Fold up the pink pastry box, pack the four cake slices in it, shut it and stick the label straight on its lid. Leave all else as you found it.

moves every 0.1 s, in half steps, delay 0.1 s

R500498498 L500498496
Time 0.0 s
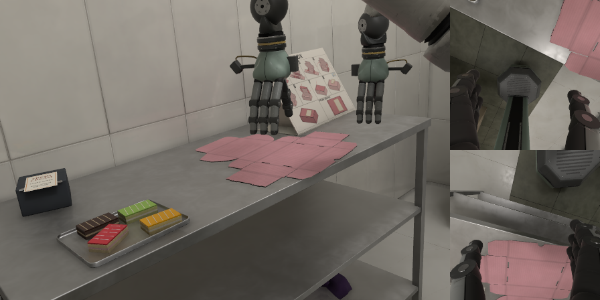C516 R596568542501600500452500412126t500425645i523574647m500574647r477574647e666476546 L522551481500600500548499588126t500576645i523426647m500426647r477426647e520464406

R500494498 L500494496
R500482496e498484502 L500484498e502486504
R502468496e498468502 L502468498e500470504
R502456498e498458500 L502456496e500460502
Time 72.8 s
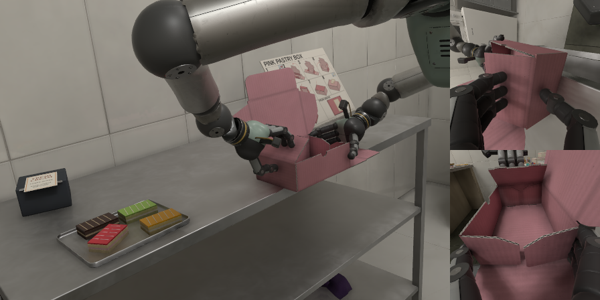C516 R561592540424529442439499580126t500415639i523573646m500575646r477573646e682535556 L524581506557564552449576460035t500524642i523469645m500471645r477472645e480500401

L513514508479500530500t500516504m500494502r500493502e493482562
L509508505493500511500t500521505i500494502m500492502r500490502
Lt500516503i500496502m500495501r500496501
Lt500504501m500497500
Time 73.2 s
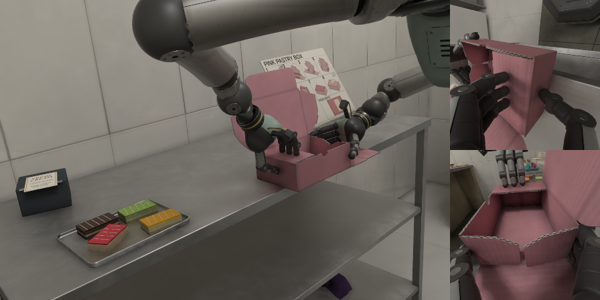C516 R562592540424529442439500580126t500415639i523573646m500575646r477573646e682536556 L526584507544579543437561452050t500535645i523466646m500467647r477468646e479497408

L500504496498500502500t500498500i500499500m500501500r500501500
Rm500495501 L504508498495498509500t500495500m500505500r500505500
L508512501490498517500t500494500m500501500
L508518501485498523500t500494500r500500499
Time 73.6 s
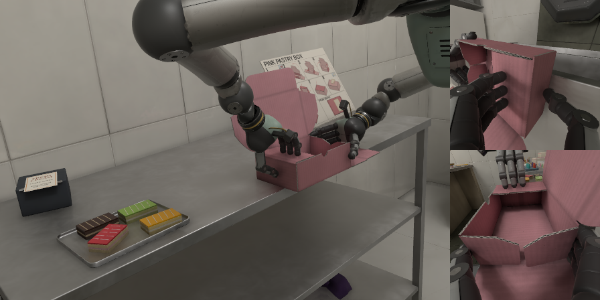C516 R562592540424529442440500580126t500415639i523574646m500574645r477573646e682536556 L526585507539583540434555449050t500535645i523465647m500467647r477469647e479497411

L506522499483498522500t500494500r500499500
L502520498483500522500t500494499
L500520498483500522500t500494500
L498522496484500518500t500494500
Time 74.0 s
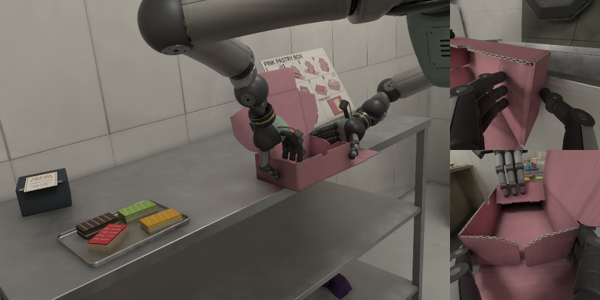C516 R562592540424529442439500580126t500415639i523574645m500574645r477573646e682536556 L527588508526591532427540444046t500530645i523464647m500466647r477467646e479495423

L497522494486500515500t500496499i500503500m500503500r500503500
L495518493489500513500t500496498i500504499m500505499r500504499
L495514493491500511500t500495498i500505499r500505499
L493510493493500507500m500505500
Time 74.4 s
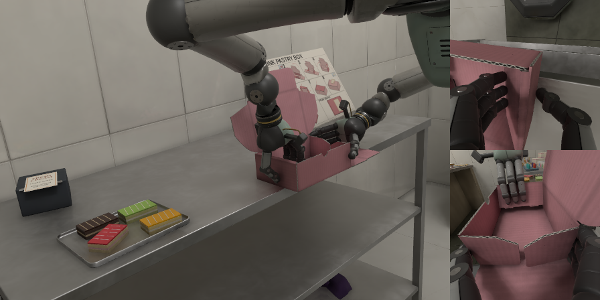C516 R562592540424529442439500580126t500415639i523574645m500574645r477573646e682536556 L526592507516596523424527441039t500524644i523466646m500468646r477469646e481494431

L493508491t500496499i500503500m500504500r500504500
L491504487502498498500t500496499i500503500m500504500r500504500
L490502485509498493500t500495499i500504500m500505499r500505500
L491498489511498491500t500495499i500504500m500505499r500506500
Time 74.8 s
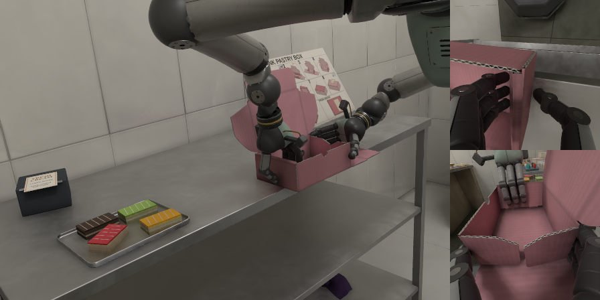C516 R561592540424529442439500579126t500415639i523574645m500574645r477573646e682536556 L524593505516596524424528441032t500520643i523470646m500470647r477471646e480495427

L495496493509500491500t500495499i500505500m500506499r500506499
L498496496t500494499i500505499m500506499r500507499
Lt500494499i500505499m500507499r500507499
Lt500494499i500506499m500507499r500508499
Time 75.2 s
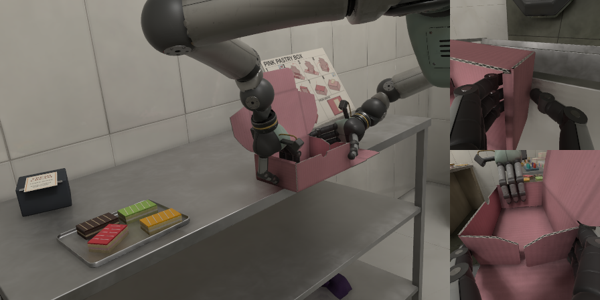C516 R561592539424529442439500580126t500415639i523574645m500574645r477573646e682536556 L524593505519594528425533442023t500515642i523473646m500474646r477474646e480496423

Lt500494498i500506499m500507498r500508498
R500498498 L500498498t500493498i500506499m500507499r500508498
Lt500493497i500505499m500507498r500508498
Lt500492497i500505499m500506499
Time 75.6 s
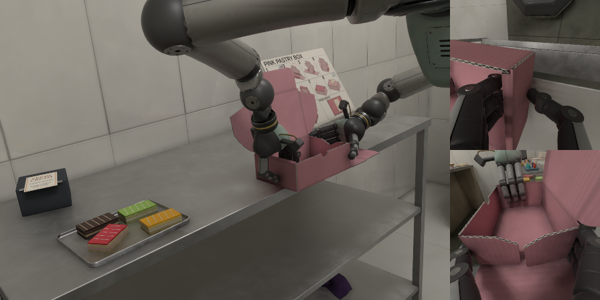C516 R561592539424529442439500580126t500415639i523574645m500574645r477573646e682536556 L524593505519594528425532442014t500511641i523479645m500479645r477479646e480496422

Lt500491497m500506499r500507499
Lt500490497i500505500
Lt500490496i500505499m500505499r500506499
R500500496t500524509i500483505m500492503r500482505 L506498505496500504500t500489495i500505499m500505499r500507498
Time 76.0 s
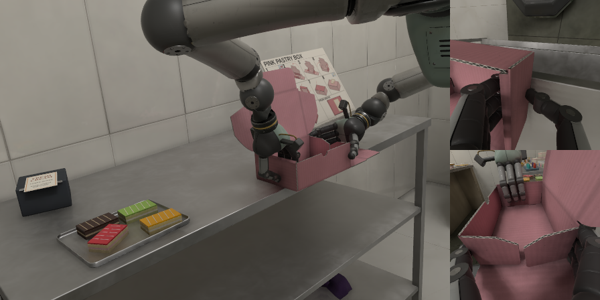C516 R561592540424529442439500579126t500415639i523574645m500574645r477573646e682536556 L524593505519594528425532442007t500508641i523483645m500483645r477483645e480496422

R502500496500500500500t500525510i500482506r500481506 L511498511489500511500t500488494i500505499m500505499r500507498
R504500498m500491504r500480506 L513498511490500513500t500487494m500505499
Rt500525510 L507500507495500508500t500485493i500504499
L500500498502500498500t500484492i500504499m500505499r500506499
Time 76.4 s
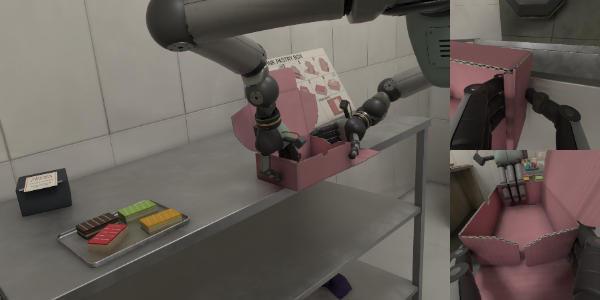C516 R562592541424529442440500580126t500414639i523573646m500574646r477573646e683535556 L525593506513597522423524440005t500508642i523486644m500486645r477486645e481495431

L495498491509500493500t500483492i500505499r500507499
L495498491511498491500t500483491i500506498m500507498r500508498
Rt500525510i500481505m500492502 L497496494509498491500t500483490i500508497m500509497r500510496
L498496498507500493500t500482490i500509497m500510497r500512496
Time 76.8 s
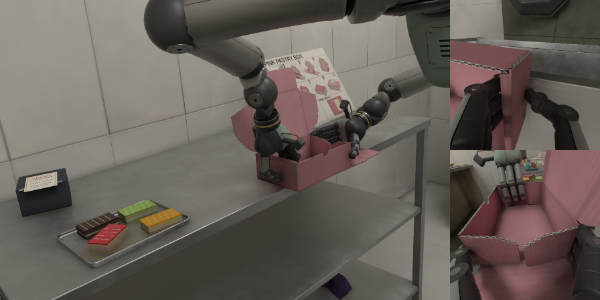C516 R562592540424529442440500580126t500414639i523573646m500574646r477573647e683535556 L524593505517595527425531441004t500506642i523485645m500484646r477484646e480496423

L500496500i500510497
L502496500502500496500t500481489m500511497r500513496
Lt500480488i500511496m500512496r500514495
hold
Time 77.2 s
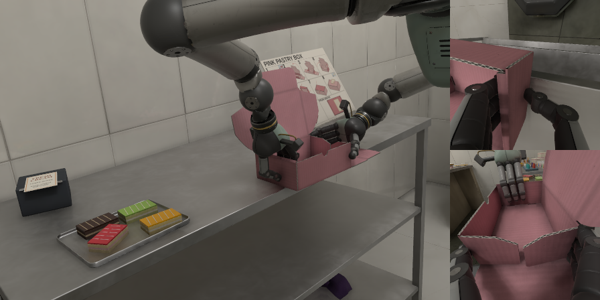C516 R562592540424529443440500580126t500414639i523573646m500573646r477573647e683536556 L524593505520593530426535442004t500506642i523485645m500485646r477484647e479497421

Lt500479487i500511495r500514494
Rt500524510m500493503r500481505
Rt500511505i500491503m500497501r500491503 L502500498498500504500
Rt500500499i500500501m500499500r500501500 L504502500493500507500
Ri500501500m500501500 L504502502493500509500
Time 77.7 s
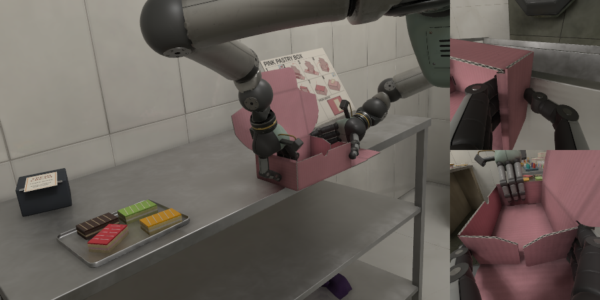C516 R562592540424529442440500580126t500414638i523573646m500574646r477573647e683536556 L524593505519594528425532442003t500506642i523486645m500485646r477485646e480496423

R500500496t500499500 L504502502493500511500
R508498501t500499500i500499501m500501501r500500499 L502500500493498509500
R523496513t500502501i500502499m500497501r500499500 L502500500
R534494518500498500500t500520510i500495502m500490504r500493503
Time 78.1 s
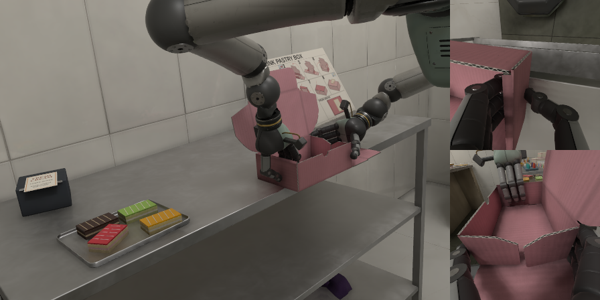C516 R563592540424529442440500580126t500412637i523576645m500576645r477575646e684535556 L524593505513596524424525440003t500506642i523486645m500485646r477485646e481495429

R541490515t500531513i500489504m500483505r500487505
R550486502500498500500t500537512i500484505m500481505r500483505
R558482488502498498500t500530507i500486504m500485502r500486503
R548466485519494512500t500522504i500490503m500490501r500490502 L500500498500500500500
